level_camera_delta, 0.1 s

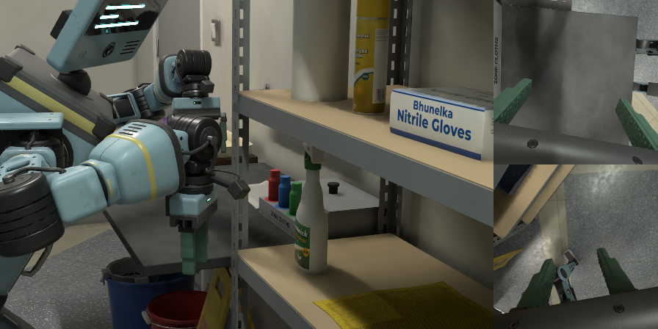R -82 441 1219, 1 100 0, -25 0 -97, 55. L -112 374 1816, 7 94 -34, -98 1 -18, 110. Base. Camera 576, 0 22 98, 100 -1 0

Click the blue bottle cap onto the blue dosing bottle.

R500499500 L476500493500500500500
